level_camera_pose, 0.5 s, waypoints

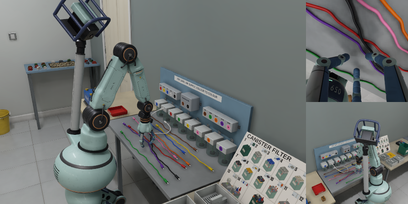R -48 844 1435, 0 100 0, 59 0 -81, 45, tips 0 -29 146, 28 16 147, -26 14 147. Base. Camera 871, 0 37 93, 100 0 0
R488711609500600500559500419045t500500500i500500500m500500500 B500500500

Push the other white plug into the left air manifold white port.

R488707609500600500559500419041i497499500m502500500
